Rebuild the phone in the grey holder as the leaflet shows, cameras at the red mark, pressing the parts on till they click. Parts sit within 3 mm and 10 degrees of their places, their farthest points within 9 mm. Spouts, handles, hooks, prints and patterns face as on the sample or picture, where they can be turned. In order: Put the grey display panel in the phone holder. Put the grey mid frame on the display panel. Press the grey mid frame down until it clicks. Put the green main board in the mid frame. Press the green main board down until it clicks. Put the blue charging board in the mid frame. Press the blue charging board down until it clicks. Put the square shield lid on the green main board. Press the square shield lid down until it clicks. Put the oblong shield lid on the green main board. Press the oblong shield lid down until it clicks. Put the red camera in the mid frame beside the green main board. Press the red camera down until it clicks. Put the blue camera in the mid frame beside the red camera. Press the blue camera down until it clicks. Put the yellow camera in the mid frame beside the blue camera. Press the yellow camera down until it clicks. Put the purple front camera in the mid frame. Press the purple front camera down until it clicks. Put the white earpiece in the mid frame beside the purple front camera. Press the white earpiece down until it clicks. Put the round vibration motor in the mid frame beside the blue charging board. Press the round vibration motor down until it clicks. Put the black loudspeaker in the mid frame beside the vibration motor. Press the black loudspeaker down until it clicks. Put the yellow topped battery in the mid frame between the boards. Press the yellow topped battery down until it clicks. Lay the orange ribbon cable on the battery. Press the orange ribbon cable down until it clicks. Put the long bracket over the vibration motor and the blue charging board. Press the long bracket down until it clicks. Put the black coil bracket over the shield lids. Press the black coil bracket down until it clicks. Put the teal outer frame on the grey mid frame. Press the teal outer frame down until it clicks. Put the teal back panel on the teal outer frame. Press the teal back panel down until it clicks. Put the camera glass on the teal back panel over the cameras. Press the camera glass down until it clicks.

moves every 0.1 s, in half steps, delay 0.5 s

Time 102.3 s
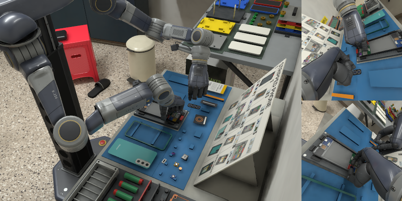C543 R510705446493599489551513585005t518532606i519558607m506545562r490543556l478542551e438658386 L533697464491599496512505599000t521456580i517452624m506457574r490460566l478461560e501670551

R496482499499500496500m500498507r500500504l501498504e498490491 L484500490
R496478489499500487500m500499507r500499503l500499503e485490484 L472500481
R495478468496500483500m500500506r500499503l501497504 L460500470
R493482443496500481500l501499504 L446502459
R493490422497500479500r500500502l501499503 L434502450
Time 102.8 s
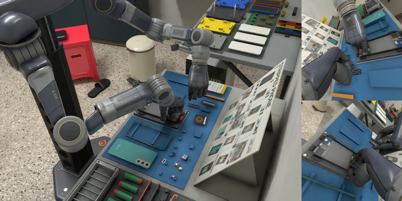C543 R510706446493599489551513585008t518530606i518563608m506545563r490543557l478542551e438658386 L533697464491599496512505599000t521456580i517452624m506457574r490460566l478461560e501670551

R495498408495498478500m500500502r500500502 L432502449e501508478
R494500402495498478500r500500502l500500501 L441502455
R494500402495500476500r500500502l500500501e427512485 L456500467500500500500
R496500403495500476500e430512490 L468500478
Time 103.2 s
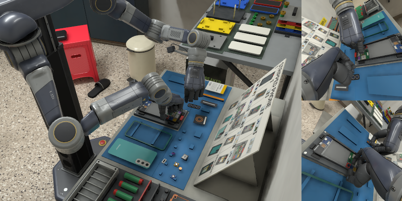C543 R510702443501599487552510585008t518530606i518563608m506543571r490541561l478540556e435656383 L528697460491599496512505599000t521456580i517452624m506457574r490460566l478461560e501671550

R494502402495500476500r500499501e437514498 L480500487
R494500402495500476500r500499501 L491500496
R494500402495500478500
R495502406495498478500
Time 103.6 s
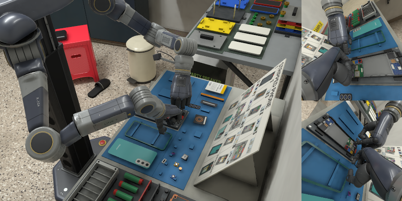C543 R509701423517597484552504585008t518530606i518563608m507543574r490541564l479539559e420660377 L515698449491599496512505599000t521456580i517452624m506457574r490460566l478461560e500673546

R498508419495498478500
R502518439495500478500
R505524462494500480500
R506524483495500485500
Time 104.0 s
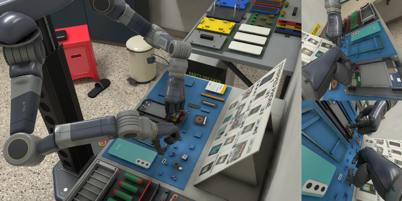C543 R509701402534592482553497585008t518530606i518563608m507543574r490541565l478539559e405663377 L510698446491599496512505599000t521456580i517452624m506457574r490460566l478461560e500673543

R505516495496500491500e498510508
R502506500
R500500502
hold
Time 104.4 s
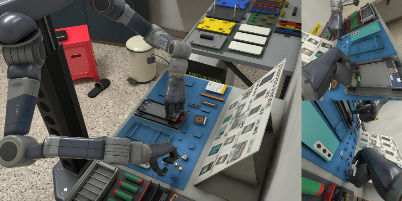C543 R510703384549585479551491585008t518530606i518563608m507543574r490540566l479539559e398668380 L510698446491599496512505599000t521456580i517452624m506457574r490460566l478461560e500673543

hold
hold
hold
R501496504
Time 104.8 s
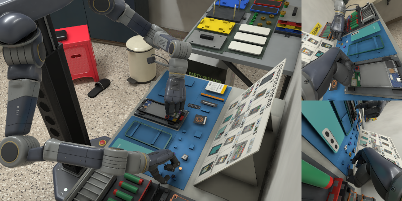C543 R511706381555580477551490586008t518530606i518563608m507543574r490540566l479539559e397671383 L510698446490599496512505599000t521456580i517452624m506457574r490460566l478461560e500673543

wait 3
R500502502t500501500i500499500 L497506505
R502506500500502500500 L494512507
R504510499 L496516507
R504510499500502500500 L497518505
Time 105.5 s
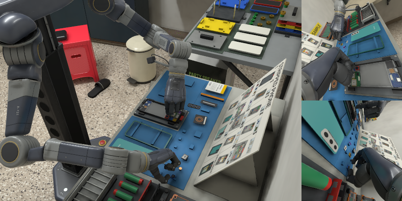C543 R511706381555580477551490586008t518530606i518563608m507543574r490540566l479539559e397671383 L510698446490599496512505599000t521456580i517452624m506457574r490460566l478461560e500673543

R504508499 L499518506
R504506501 L499518506
R504504501 L499520506
Li500498501
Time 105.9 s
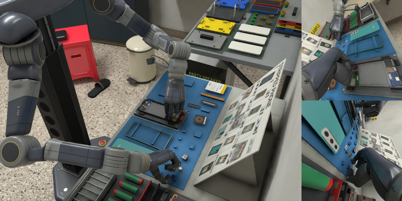C543 R512707381555580477551490585007t518531606i518563608m507543574r490540566l479539559e397671383 L510700447490599496512505599000t521456580i517452624m506457574r490460566l478461560e499674544

hold
hold
hold
Rt500503500i501495500 Li499497501
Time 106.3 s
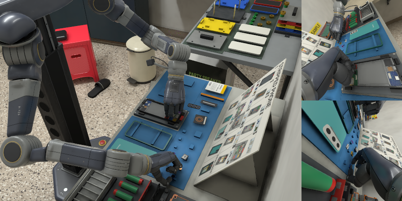C543 R513709381555580476552490585006t518531606i518563608m507543574r490540566l479539559e399672383 L510702447491599495512506599000t521456580i517454624m506457574r490460566l478461560e497676545

Rt500504500
Ri501495500 Li499496501
Rt500503500i500495500
R500500502t500500499i500498498m500500499
Rt501502498i501496497m500500497r500500498l500500498
Rr500500497l501500497
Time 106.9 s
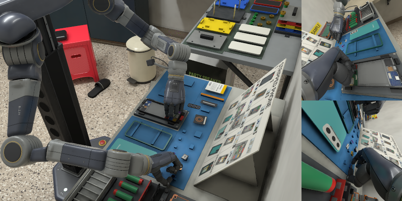C543 R513709381555580476552490585005t518532606i518562608m507543574r490540566l479539559e399672383 L510702447491599494512507599000t521456580i518454624m506457574r490460566l478461560e497676545

Ri500497499m500500497 Li499496501
Rt500502499m500500497r500500497l501501498
Rm500500497l500501498
Rr500501498
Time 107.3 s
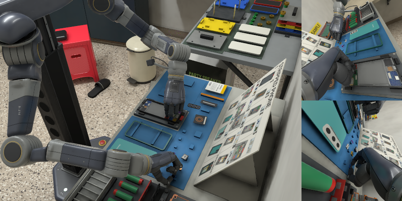C543 R513709381555580476552490585002t517534607i518558609m507543574r490540566l479539559e399672383 L510702447491599495512506599000t521456580i517454624m506457574r490460566l478461560e497676545

R500498502 L499516506
R500490502 L499508506
R501478502 L501498506
R500460508500498500500 L510484511i499495501
